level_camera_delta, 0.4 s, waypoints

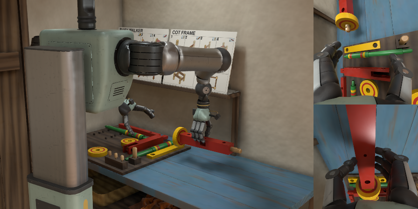R 220 579 1790, 2 100 1, -66 2 -75, 39, tips 0 -29 144, 23 28 147, 0 28 147, -23 28 147. L -76 550 1909, 66 73 -16, -68 50 -54, 116, tips 0 68 145, 23 -66 147, 0 -65 147, -23 -103 129. Base. Camera 731, 0 23 97, 100 0 0

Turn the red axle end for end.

R503499502499536501485t500524492i500486497m500485496r500487497 L430508503528507521501t500501500i500501500m500500500r500500500 B500500500
